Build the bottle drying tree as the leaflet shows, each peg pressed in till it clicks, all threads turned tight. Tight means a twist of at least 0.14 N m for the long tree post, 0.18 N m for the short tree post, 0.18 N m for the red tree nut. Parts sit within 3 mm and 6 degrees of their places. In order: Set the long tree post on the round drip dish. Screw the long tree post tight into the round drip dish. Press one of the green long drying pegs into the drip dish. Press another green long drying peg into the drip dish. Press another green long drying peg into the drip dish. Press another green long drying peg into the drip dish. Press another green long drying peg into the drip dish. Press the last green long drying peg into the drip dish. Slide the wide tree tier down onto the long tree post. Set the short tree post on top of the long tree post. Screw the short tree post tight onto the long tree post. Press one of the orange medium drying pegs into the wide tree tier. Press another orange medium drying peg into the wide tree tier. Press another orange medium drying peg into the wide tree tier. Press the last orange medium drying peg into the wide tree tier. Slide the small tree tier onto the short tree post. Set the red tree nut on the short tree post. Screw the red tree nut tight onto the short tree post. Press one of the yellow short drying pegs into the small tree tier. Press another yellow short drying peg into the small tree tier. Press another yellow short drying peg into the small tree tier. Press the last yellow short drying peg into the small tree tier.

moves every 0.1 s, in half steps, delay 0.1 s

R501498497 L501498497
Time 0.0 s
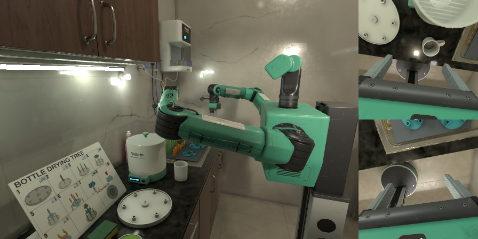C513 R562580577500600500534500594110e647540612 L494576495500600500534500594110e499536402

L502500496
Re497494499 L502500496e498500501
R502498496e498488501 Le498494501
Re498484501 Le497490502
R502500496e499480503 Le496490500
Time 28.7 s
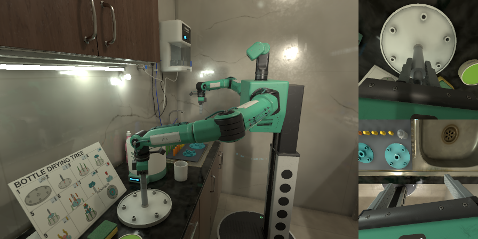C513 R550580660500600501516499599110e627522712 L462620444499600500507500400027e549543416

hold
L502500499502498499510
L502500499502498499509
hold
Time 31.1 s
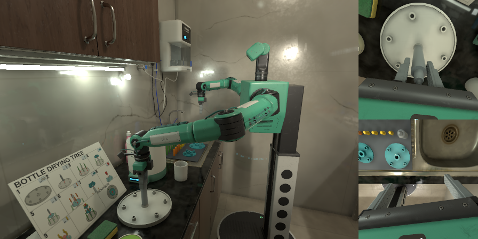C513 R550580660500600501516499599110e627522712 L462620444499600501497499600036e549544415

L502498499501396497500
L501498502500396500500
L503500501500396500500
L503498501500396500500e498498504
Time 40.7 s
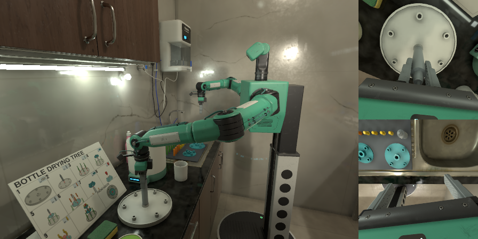C513 R549580660500600501516499599110e627521712 L461620445499600500516500599027e549543416

L504500495501604502500
L502500496503604501500e497498502
L501500495503604501500
L501500495501604502500
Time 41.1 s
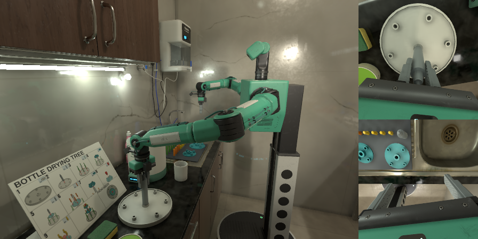C513 R550580660500600500516500599110e627522712 L462620445499600500581500559027e549544416

L501500495501604502500
L502500496501604502500e495498503
L504500495503604501500
L501500495503604501500
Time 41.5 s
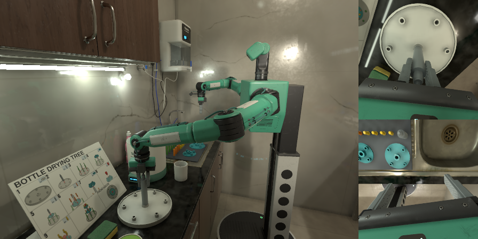C513 R549580660500600501516499599110e627522712 L462620445499600500599501485027e549544416

L501500495501604502500
L501500495501604502500e495500503
L502500496503604501500
L502500496503604501500
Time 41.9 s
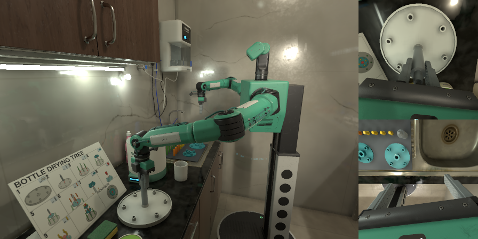C513 R550580660500600500516499599110e627522712 L462621444499600500560501420027e549544416

L502500496501600502500
L501500497500564500500e498498504
L501500497502524499500
hold
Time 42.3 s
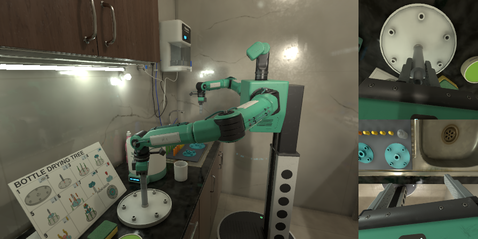C513 R550580660500600501516499599110e627522712 L462621444499600500506500400027e549544416

hold
L502500499502500499510
L502500499502500499509
L502500499500494500500
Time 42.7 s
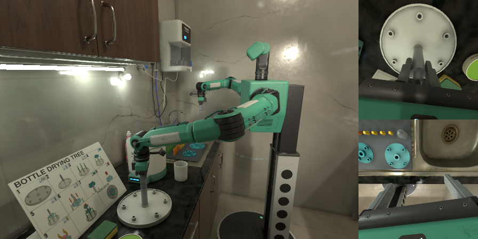C513 R550580660500600501516499599110e627522712 L462621444500600500505500400037e549544416

L503496501500460500500
L503494501500420500500
L503496501500400500500e499498503
L502498499500394500500
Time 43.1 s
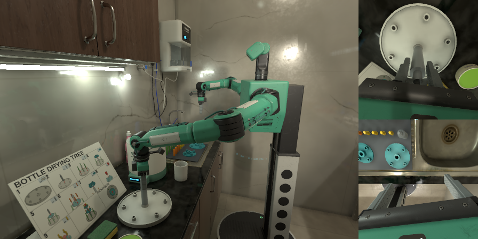C513 R550580660500600501516499599110e627522712 L462621444500600500543501410036e549544416

L502498499500394500500
L503498501500396500500e493500504
L503496501500396500500
L503496501500396500500
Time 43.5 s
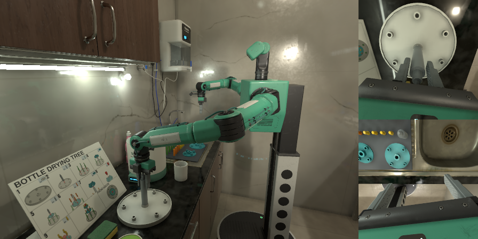C513 R550580660500600501516499599110e627522712 L462621444499600501594501467036e549544416

L503498501500394500500
L502500499502394499500e496498505
L502498499502396499500
L502498499499396498500
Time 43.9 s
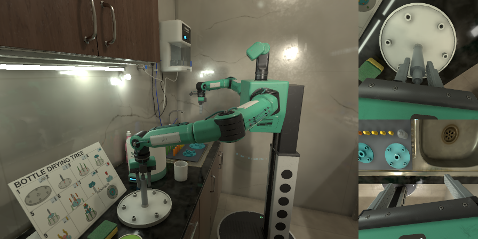C513 R549580660500600501516499599110e627521712 L462621444499600501590500544036e549544416

L503500501499396498500
L501496502500396500500e493498504
L503498501500396500500
L503496501500394500500
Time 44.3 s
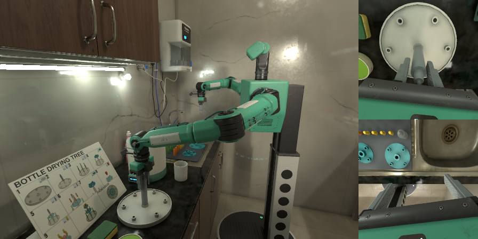C513 R550580660500600500516499599110e627523712 L461621444499600501534500594036e549544416

L502496499500394500500e498498504
L502498499502396499500
L503500501502396499500
L503500501499394498500e494500506
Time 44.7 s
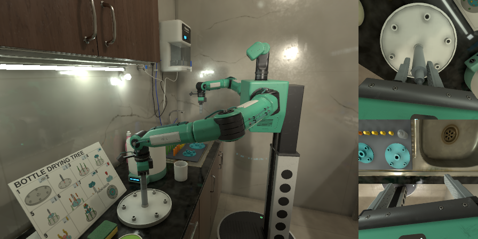C513 R550580660500600501516499599110e627522712 L461620444499600501457499590036e549544416

L503498501499394498500
L503496501500396500500
L504498500500396500500
L502498499500396500500e498498504
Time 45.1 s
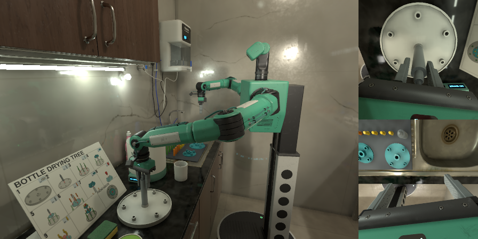C513 R549580660500600501516499599110e627522712 L462621444499600501406499533036e549544416

L502498499500396500500
L501498502500400500500
L503498501500434500500
L503496501500474500500
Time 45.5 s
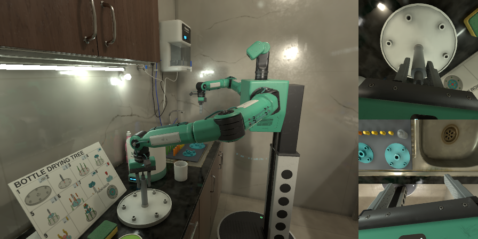C513 R550580660501600501516499599110e627521712 L462621444499600501408500461036e549544416

hold
L502498499500500500464
hold
hold
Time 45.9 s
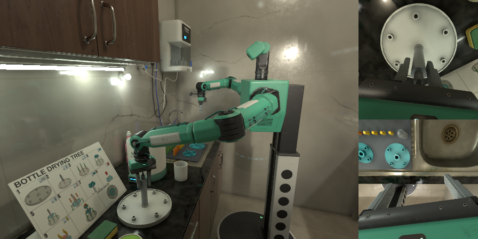C513 R550580660500600501516499599110e627521712 L462620444499600501410500456027e549544416

hold
L503498501500506500500
L503500501500540500500e498496504
L503500501501578502500
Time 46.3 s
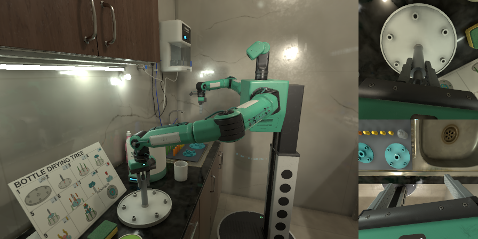C513 R549580660500600501516499599110e627521712 L462620444499600501408500461027e549544416

L503502501501598502500
L503502501501602502500e493500504
L504502502501602502500
L504500502501602502500
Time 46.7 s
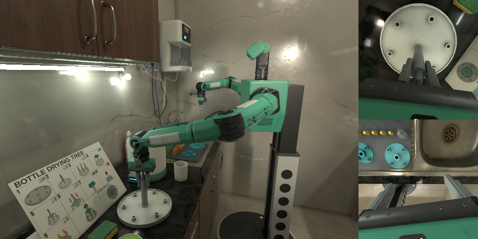C513 R550580660500600501516499599110e627522712 L461620444500600501405499531027e549543416

L504500500501604502500
L504500500501604502500e495500503
L504500500501602502500
L504500500501602502500
